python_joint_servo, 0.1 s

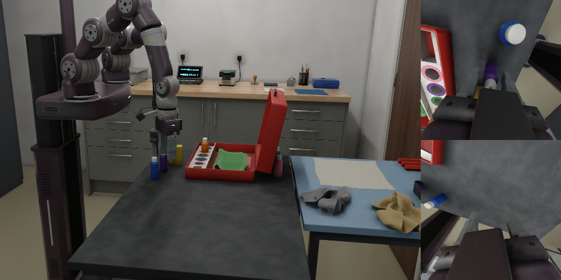R joints 19 39 6 117 1 18 -54, 394 -306 170, -1 1 -100, 56 -83 -1, 61. L joints -41 51 20 105 -1 3 -49, 318 -39 56, 1 -1 -100, -100 2 -1, 52. Torso joints 808. Base. Camera 668 -1562 586, -10 96 -28, 99 11 1
right.servo_j([0.337, 0.681, 0.109, 2.037, 0.010, 0.320, -0.938])
right.gripper.move(0.061)
left.servo_j([-0.723, 0.898, 0.347, 1.826, -0.012, 0.058, -0.853])
left.gripper.move(0.052)
torso.move(0.808)
base.move(0.000, 0.000, 0.000)

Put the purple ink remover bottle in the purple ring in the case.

left.servo_j([-0.722, 0.899, 0.345, 1.824, -0.011, 0.062, -0.855])
left.gripper.move(0.048)
